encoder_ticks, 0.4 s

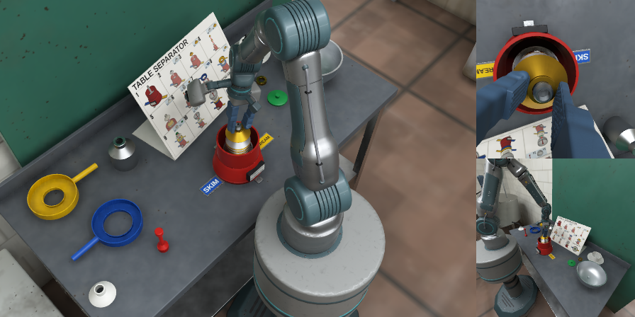R joints 36 20 128 17 39 -13, 373 -193 202, 4 21 -98, 60 77 19, 32. Torso joints 223. Base. Camera -122 645 1442, 28 -49 -82, -87 -49 0
2461,2270,3499,2247,2495,1900,32,223,0,0,2048

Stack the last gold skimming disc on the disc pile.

2443,2304,3506,2222,2447,1932,47,223,0,0,2048
